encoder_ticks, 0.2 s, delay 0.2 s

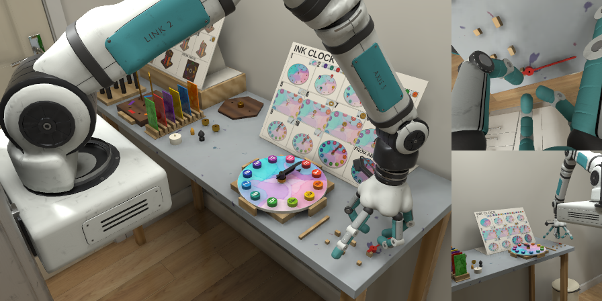R joints 24 56 92 -2 37 52, 550 -228 48, -10 2 -100, 26 -96 -5, 26, tips 0 -20 132, 111 -36 131, 12 17 133, -12 17 132, -112 -37 129. Torso joints 812. Base. Camera -62 -584 721, 48 68 -55, 79 -61 -7
2326,2691,3091,2026,2472,2638,26,0,-20,132,111,-36,131,12,17,133,-12,17,132,-112,-37,129,812,0,0,2048

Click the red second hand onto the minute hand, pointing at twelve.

2327,2716,3078,2025,2460,2638,26,0,-21,132,113,-37,130,12,17,133,-13,17,132,-112,-36,130,812,0,0,2048
